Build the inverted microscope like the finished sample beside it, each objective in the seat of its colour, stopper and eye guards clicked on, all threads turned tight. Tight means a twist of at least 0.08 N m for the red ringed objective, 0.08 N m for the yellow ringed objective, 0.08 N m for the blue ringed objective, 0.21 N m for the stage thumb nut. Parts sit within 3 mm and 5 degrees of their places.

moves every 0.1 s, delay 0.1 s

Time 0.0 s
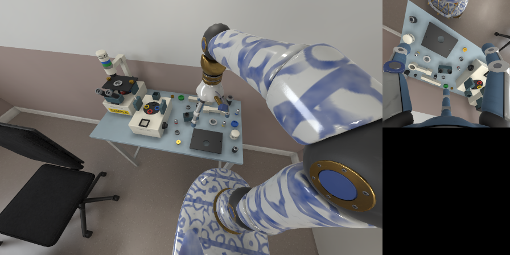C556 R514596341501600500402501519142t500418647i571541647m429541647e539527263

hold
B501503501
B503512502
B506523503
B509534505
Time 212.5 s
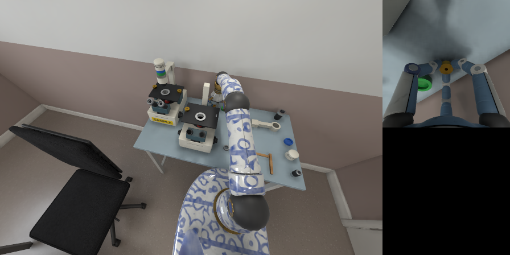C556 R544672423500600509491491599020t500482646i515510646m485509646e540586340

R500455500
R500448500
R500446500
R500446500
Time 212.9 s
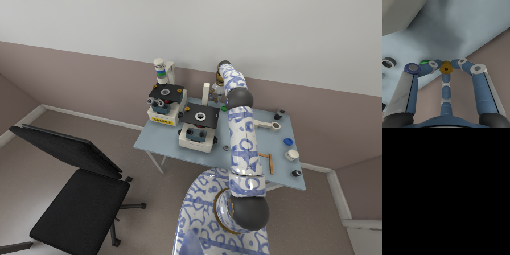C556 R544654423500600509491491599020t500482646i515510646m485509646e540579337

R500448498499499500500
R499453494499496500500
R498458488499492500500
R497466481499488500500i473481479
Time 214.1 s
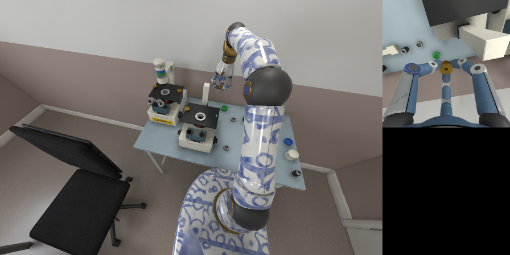C556 R539610398498600507441493581020t500482646i516509646m485509646e541546313

R495480469498481500500
R495479470498481500500m527482480
R496479470499482500500
R495479469499482500500
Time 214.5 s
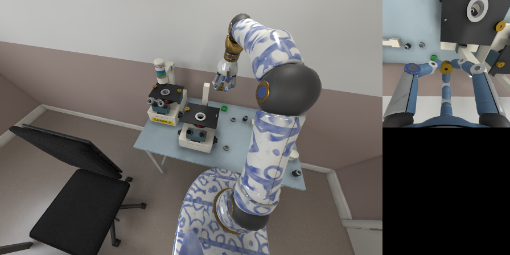C556 R537601385497600505420495560020t500482646i516509646m485509646e542538300

R495481470499481500500
R496488473499483501500
R497497476499486501500
R498512483499489500500
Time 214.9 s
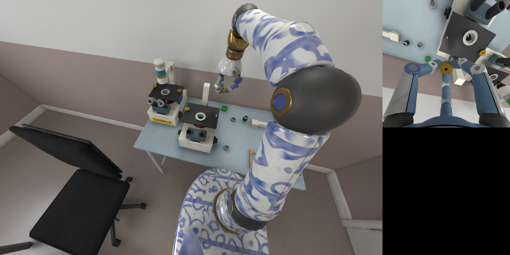C556 R535594372495600503407495536020t500482646i516509646m485509646e542532288

R498527490499493500500
R499540496
R500546499
R500542499
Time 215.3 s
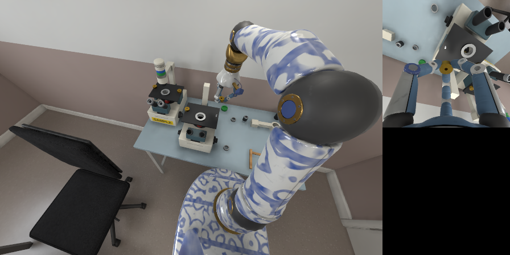C556 R534605366495600502403495525020t500482646i516509646m485509646e542531285

R501534500
R501521500
R500511500
R500505499
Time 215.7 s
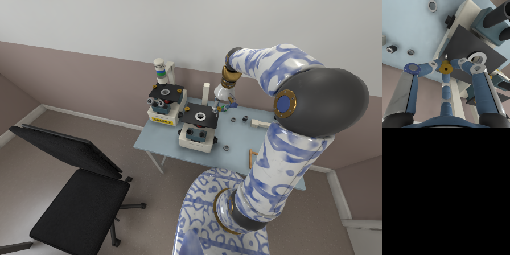C556 R534620366495600501403494525020t500482646i516509646m485509646e542532288

R500503499
hold
Rt500524486i474481480m527482480
hold
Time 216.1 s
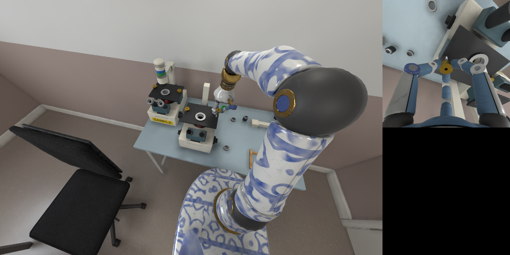C556 R534622366495600501403495525020t500482646i516509646m485509646e542532288

hold
R500503501
R499507501
R498511501
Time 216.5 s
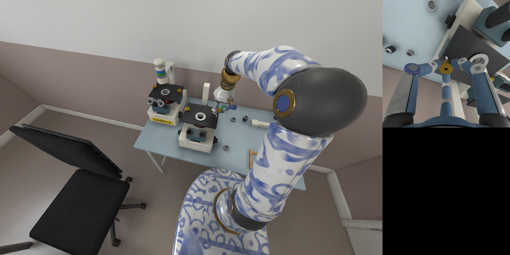C556 R534622366495600502403494525020t500482646i516509646m485509646e542532289

R498514500
R499512500
R500508500
R500504500
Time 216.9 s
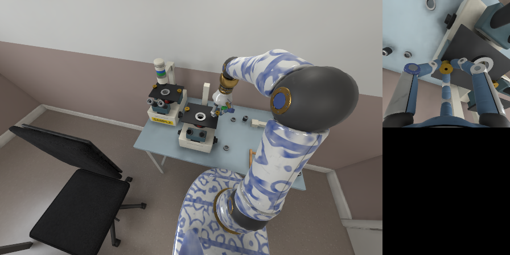C556 R533627366495600501403495525020t500482646i516509646m485509646e542533291

R500502500
R500501500m526481481
hold
hold
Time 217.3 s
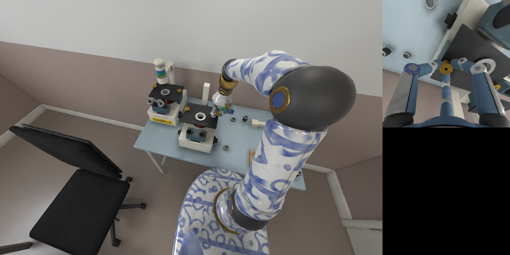C556 R533629367495600502403495525020t500482646i516509646m485509646e542533291

R500501500
R500503499
R500504499
R500503499
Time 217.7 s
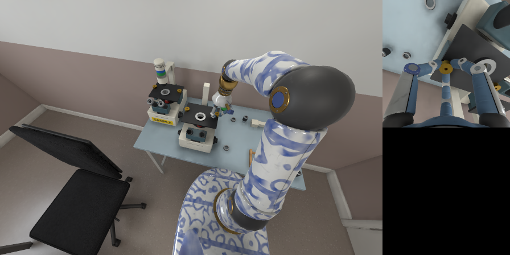C556 R533630367495600502403494525020t500482646i516509646m485508646e542534292

hold
R500503500
R500503500500500500500
hold
R500503499500501500500
R500502500500507500500
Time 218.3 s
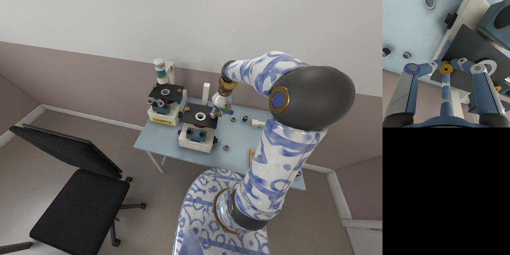C556 R533630367495600502403495526020t500482646i516509645m485508646e542533291

R500501500500512500500
R500499500500508500500
R500497500499503500500
hold
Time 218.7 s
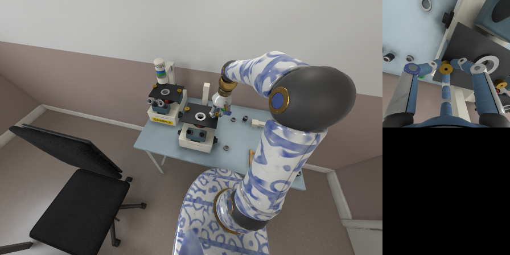C556 R533630367496600503407495536020t500482646i516509646m485508646e542533291

hold
Rt500519490i480485486m520485486
R500499500t500507497i493494496m507495496
R500500500t500499500i500501500m499500500
Rt500499500i501501500m499501500
Rt500499500i501501500m499501500
Rt500498500i501501500m499501500
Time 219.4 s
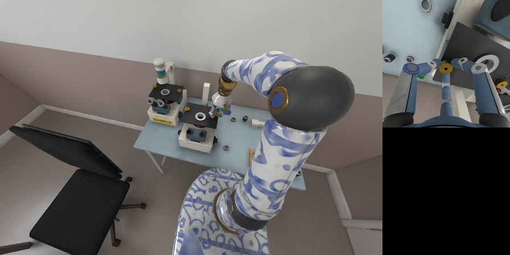C556 R533630367496600502407495537025t500479646i518510646m483510646e542533291

Rt500496500i503502500m495503500
Rt500495500i504502500
Rt500497500
R501500501i502501500
R504500505499498498500
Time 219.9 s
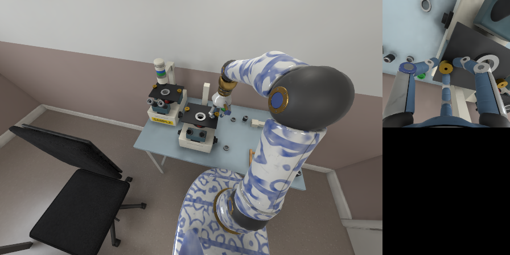C556 R533630367495600502407495537034t500474646i521512646m478512646e542533291

R505501510498497495500
R495502515498498496500
R484502513
R478502491
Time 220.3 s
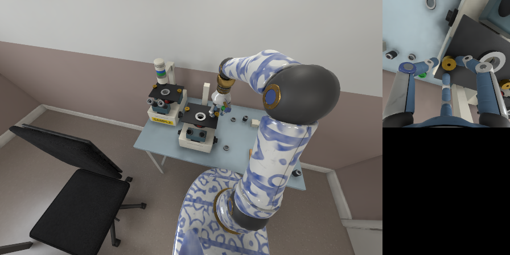C556 R533630371500600500406500534037t500474646i525513647m478513646e541536296

R480500469i499500500
R497499470
R517497491t500512497
R523499512t500505499
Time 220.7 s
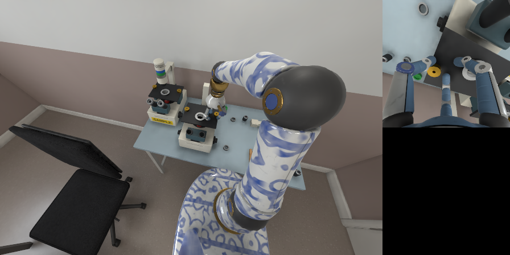C555 R528630364501600500406500534038t500471647i523513646m478513646e540533291

R514500522t500501500
R498501522500500500500t500499501
R485502515
R478501491t500499500
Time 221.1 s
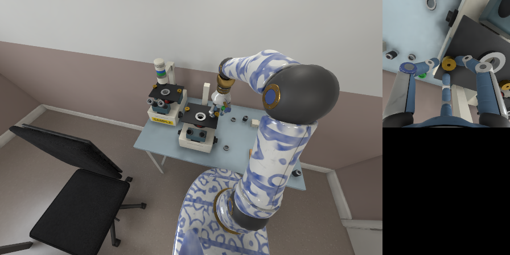C556 R533630370500600499406500534037t500475646i525513647m477513646e541536296

R480500469
R496499470
R516497491t500511497
R524499512
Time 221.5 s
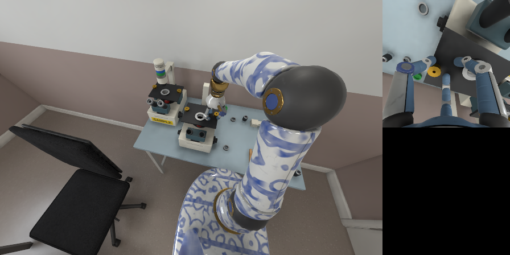C555 R528630364500600500406500533038t500471647i523513647m477513646e540533291

R514500521t500501500
R497501522t500499501
R485502515
R479501491
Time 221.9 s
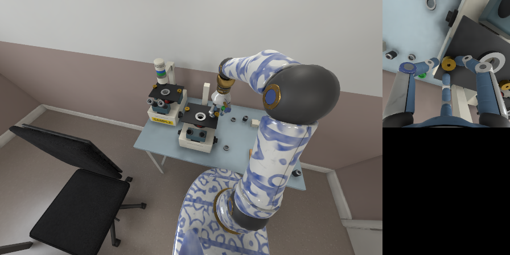C556 R533630371500600500406500534037t500475646i525513647m477513646e541536296

R480500469
R496499470t500506498
R516498491t500512497
R524499512t500504499
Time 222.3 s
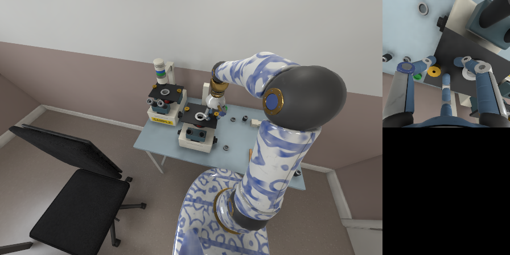C555 R528630364500600500406500533038t500471647i523513647m477513646e540533291

R514500521
R498501522t500499500e496508518
R485502515
R478501491
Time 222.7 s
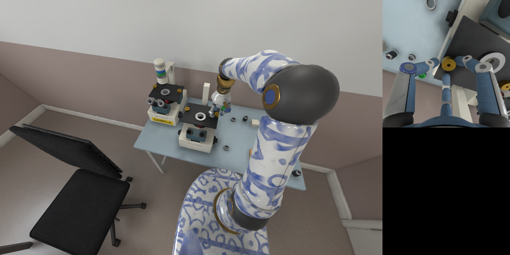C556 R533630370500600500406500534037t500475646i525513647m477513646e540536296

R480500469
R496499470
R516498491t500512498
R524499512t500504499
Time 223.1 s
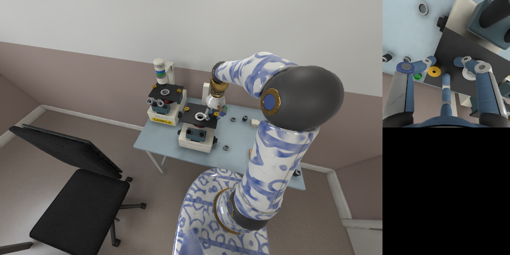C555 R528630364500600500406500534038t500471647i523513647m477513646e539533291

R515499521t500501500
R497501522t500499500
R484502515
R478501491t500499500
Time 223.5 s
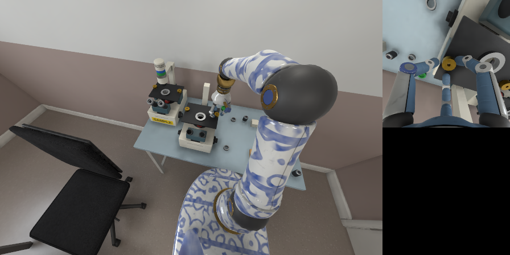C556 R533630370500600500406500534037t500475646i525513647m477513646e540536296

R480500469
R497499470
R516498489t500512497
R519499500t500505499
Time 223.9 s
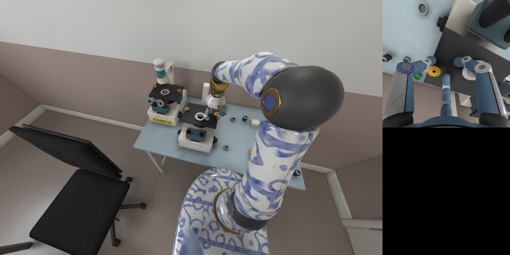C555 R528630364500600500406500534038t500471647i523513647m477513646e539533291

Rt500501500
Rt500499501
Rm500495499
R502500501t500499500m501495499
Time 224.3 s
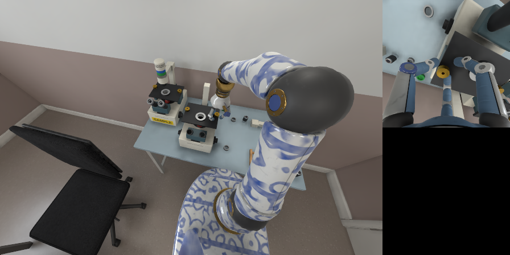C556 R533630363500600500406500534037t500475646i523513647m477517647e540533290

R506500511m501494499
R508500521m501494499
R497501523
R484502515m500501500
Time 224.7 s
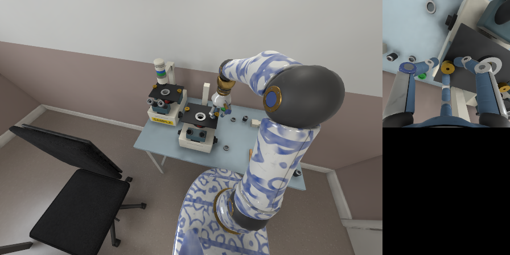C556 R534630368500600499406500534036t500474646i523513647m477512646e540535294

R478501491
R481500469
R497499470
R516498491t500511497
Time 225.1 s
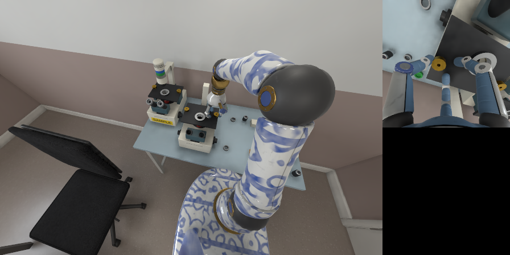C556 R527630364500600500406500534040t500468648i523513647m478512646e538533291

R523499512t500504499
R514500522t500501500
R498501522m500499500
R485502515t500499500
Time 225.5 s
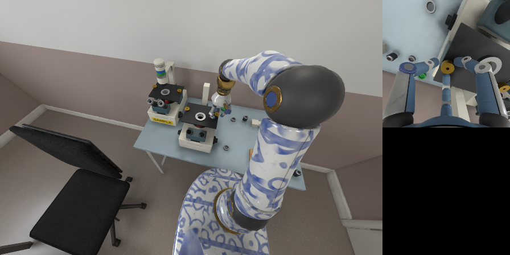C556 R534630369500600499406500534037t500475646i525513647m477513646e540536296

R478501491t500499500
R480500469
R496499470
R516498491t500512498
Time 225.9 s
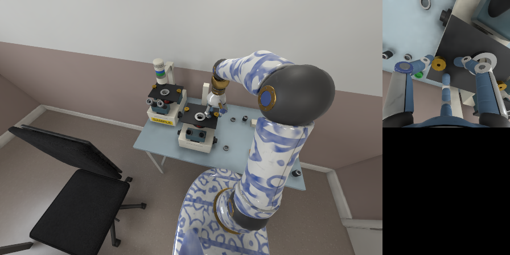C556 R527631366500600500406500534042t500464648i523513647m477513646e538534292

R524499512t500505499
R514500521t500501500
R498501522t500499500
R485501515
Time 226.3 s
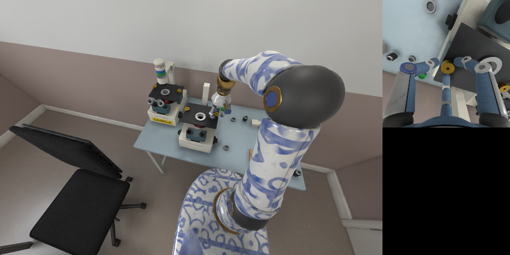C556 R534630368500600500406500534036t500475646i523513647m477513646e540535294

R478501491
R480500469
R496499470
R516498491t500512497
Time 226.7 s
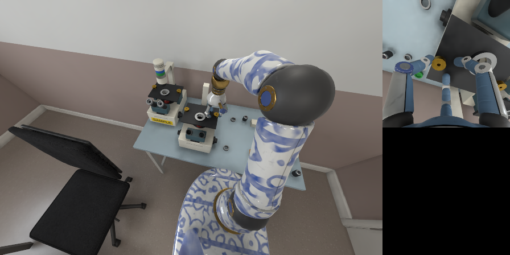C556 R527631366500600500406500534043t500465649i523513647m477513646e538534292

R524500512t500504499
R514500521
R498501522t500499501
R485501515
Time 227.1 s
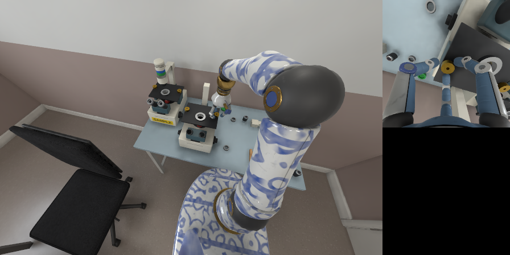C556 R534630369500600499406500534037t500475646i525513647m477513647e540536296

R478501491
R480500469
R496499470t500506498
R516498491t500512497
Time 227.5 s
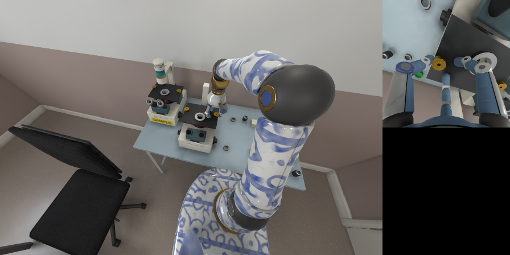C556 R527630365500600500406500533040t500468648i523513647m477513646e538533291

R524500511t500505498
R514500521t500501500
R497500522t500499500
R485502515
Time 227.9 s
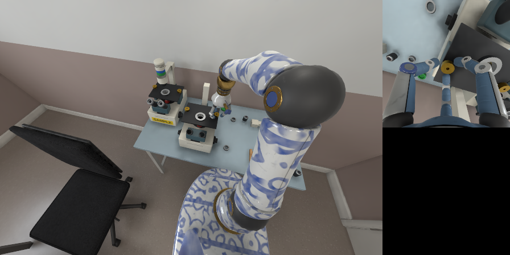C556 R534630368500600500406500534035t500476646i523513647m477513647e541535294

R479501491
R480500469
R496499470t500506499
R516498491t500512498
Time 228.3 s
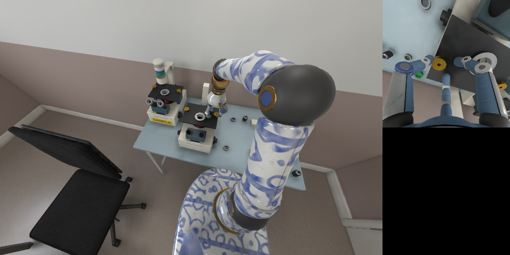C556 R527631366500600500406500534042t500465648i523513647m477513647e538534292

R524499512t500504499
R514500521t500501500
R497501522t500499500
R485502515
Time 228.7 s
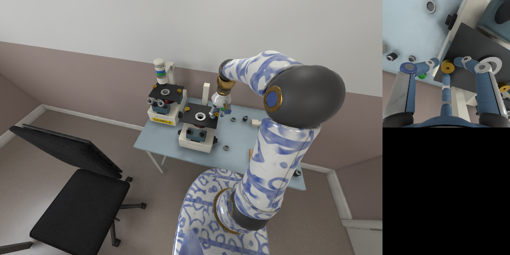C556 R534630368500600500406500534036t500475646i523513647m477513647e541535294

R479501491t500499500
R480500469
R496499470
R516498489t500512497
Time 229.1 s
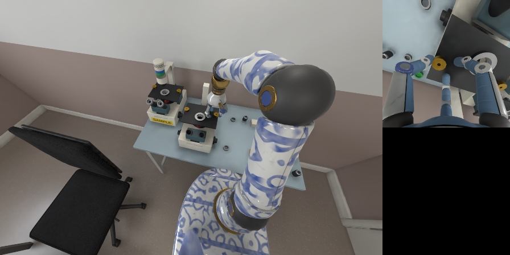C556 R527631366500600500406500534043t500464649i523513647m477513647e538534293

R519499500t500505499
R507499499t500501500
Rt500499500
R501500499m501496499
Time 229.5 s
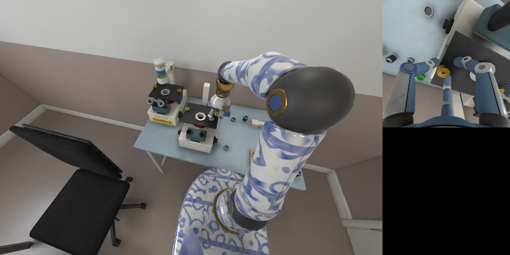C556 R533630363500600500406500534037t500475646i523513647m477516647e540533290

R502500502t500499500m502495499
R506500511m502494499
R507500521m502494499
R497501523
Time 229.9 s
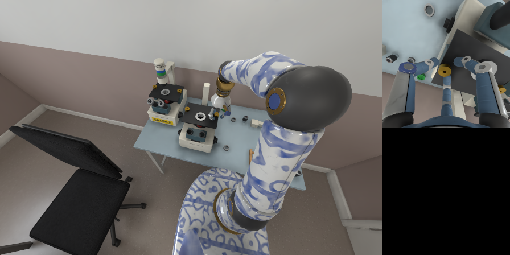C556 R534630366500600500406500534036t500474646i523513647m477514647e541534292

R485502515m500501500e492506513
R478501491
R480500469
R497499470
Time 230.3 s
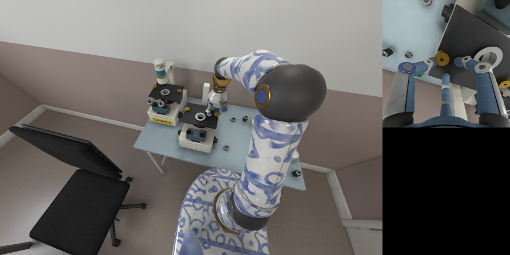C556 R529631368501600500406501534042t500464649i523513647m478512646e537534292

R516498491t500512497
R523499512t500504499
R514500522t500501500
R498501522t500499501
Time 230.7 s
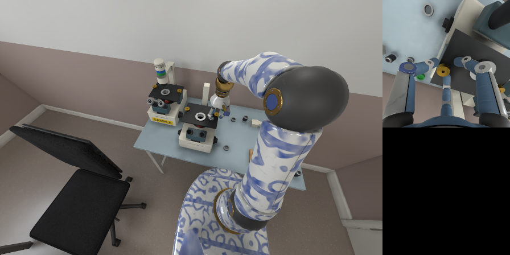C556 R533630366500600500406500534035t500475646i523513647m478514646e539534292

R485502515
R478501491
R480500469
R496499470t500506498
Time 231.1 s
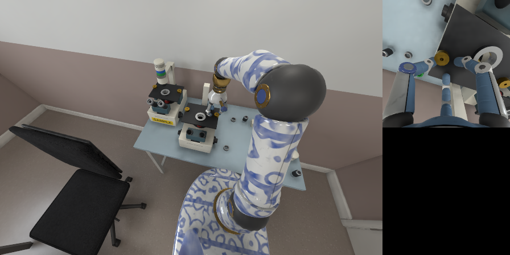C556 R530631370501600500406500534040t500468648i523513647m477513646e538535295

R516498491t500512497
R524499511t500505498
R514499521t500501500
R498501522t500499500
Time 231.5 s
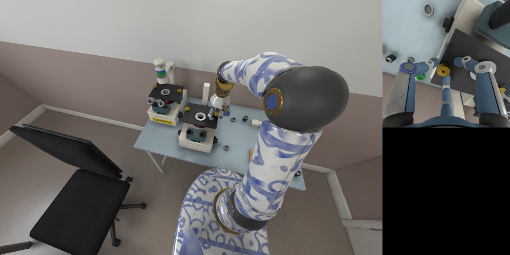C556 R533630365500600500406500534035t500475646i523513647m478514647e539534292

R485502515
R478501491
R480500469
R496499470
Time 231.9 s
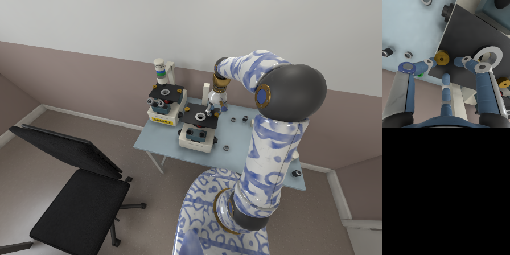C556 R529631368501600500406501534042t500464648i523513647m477513646e537534292

R516498491t500512498
R524499512t500504499
R514500521t500501500
R497501522t500499500
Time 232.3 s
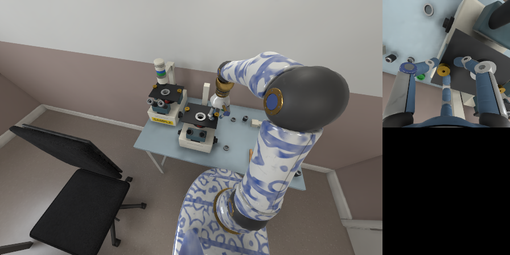C556 R533630366500600500406500534035t500475646i523513647m478514647e539534292

R485502515
R479501491
R480500469
R496499470
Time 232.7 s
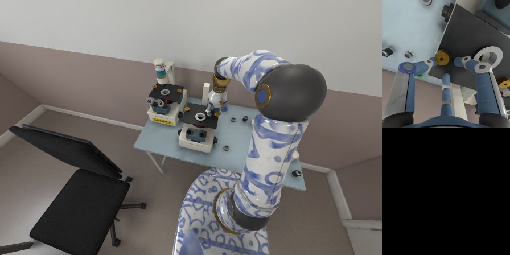C556 R530630370501600500406500534040t500469648i523513647m477513646e538535295

R516498490t500511497
R524499511t500505499
R514500521t500501500
R497501522t500499501
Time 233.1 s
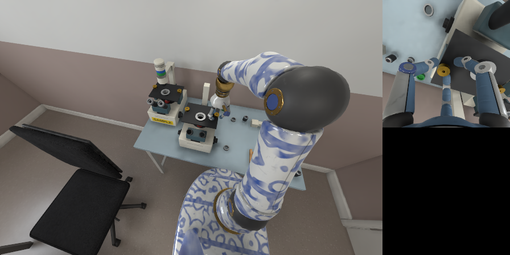C556 R533630365500600500406500534036t500475646i523513647m477514647e540534292

R485502515
R479501491
R480500469
R496499471t500506498
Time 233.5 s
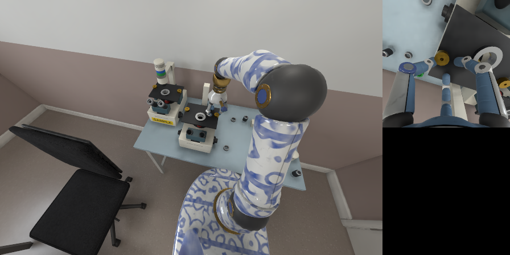C556 R529631368501600500406501534042t500465649i523513647m477513646e538534292

R516498491t500511497
R524499512
R514499521t500501500
R497501522t500499500
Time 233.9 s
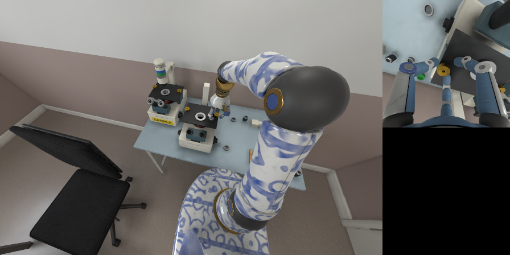C556 R533630366500600500406500534035t500475646i523513647m477514647e540534292

R485502515
R479501491t500499500
R480500469
R496499470t500506499
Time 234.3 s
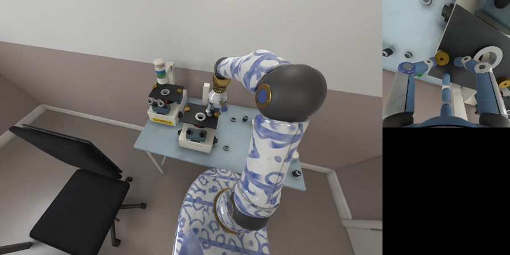C556 R530630370501600500406500534040t500468648i523513647m477513646e538535295

R515498488t500512497
R519499499t500504499
R508500500t500501500
Rm499496500
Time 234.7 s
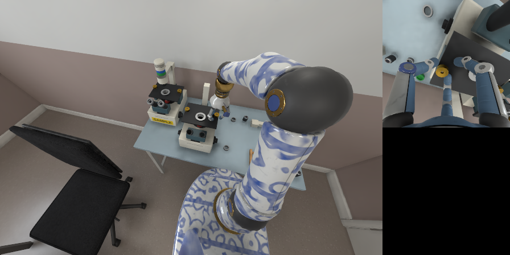C556 R532630363500600500406500534036t500475646i523513647m479518647e539533290

Rt500499500m499495500
R502500501
R506500511m500493499
R508500521m500492499
